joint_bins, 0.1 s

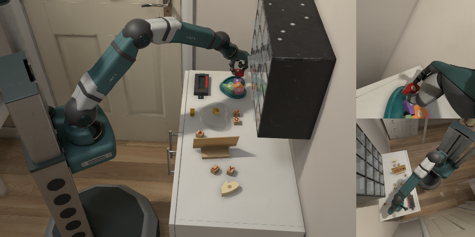R joints -2 40 79 23 10, 758 47 863, 4 11 -99, 99 -11 3, 17, tips 15 25 124, 15 69 125, 6 44 65. Torso joints 481. Base. Camera -44 -1013 1855, 31 65 -70, 89 -45 -2

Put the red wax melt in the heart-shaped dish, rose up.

128 128 128 128 128 7 128 128 128 128 128 128 128 128 128 128 128 128 128
